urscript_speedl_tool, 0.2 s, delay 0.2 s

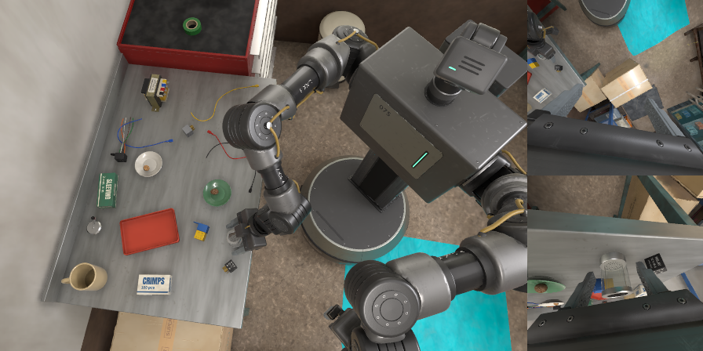R -110 1107 197, -60 79 -14, 24 1 -97, 72. L 149 745 -55, 0 100 0, 64 0 -77, 110. Base. Camera 1135, -2 94 34, 100 2 0

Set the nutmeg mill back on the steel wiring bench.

speedl(in_tool([0.004, -0.001, -0.085, 0.00, 0.00, 0.00]), a=5) # right
rq_move(22) # right
speedl(in_tool([0.000, 0.000, 0.000, 0.00, 0.00, 0.00]), a=5) # left
rq_move(0) # left
set_base([0.000, 0.000, 0.00])
